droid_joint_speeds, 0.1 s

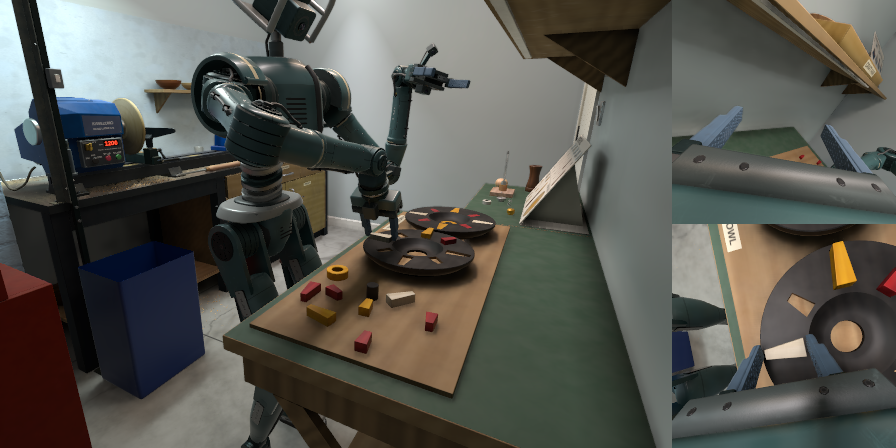R joints 77 41 -101 118 -104 54 -11, 363 -48 918, 1 41 -91, 100 -1 0, 60. L joints 35 17 15 138 -120 88 12, 444 185 1288, 78 -62 -7, -59 -77 22, 110. Torso joints 462. Base. Camera 680 -896 1228, -44 84 -31, 88 47 1

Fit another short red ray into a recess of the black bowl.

[0.14, 0.20, 0.10, 0.19, 0.15, 0.11, 0.03, 0.46, 0.01, 0.00, -0.01, 0.01, -0.01, 0.00, 0.01, 0.00, 0.000, 0.000, 0.000, 0.00]
